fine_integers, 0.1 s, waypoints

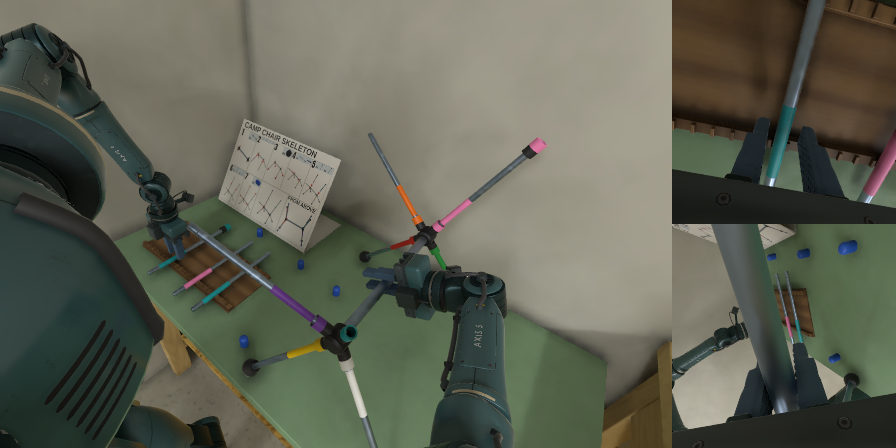R 506 94 214, -38 81 -44, 18 -40 -90, 18. L 172 529 39, 1 0 -100, 44 -90 0, 28. Base. Camera 206 -227 677, 42 67 -61, 87 -48 8
50608,9367,21431,-19867,-4403,2772,1832,17173,52926,3850,30575,7062,87,2815,0,0,0

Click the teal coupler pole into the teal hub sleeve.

50613,9289,20739,-19955,-4269,2735,16,17251,52908,2456,30579,7088,221,15,3,2,2
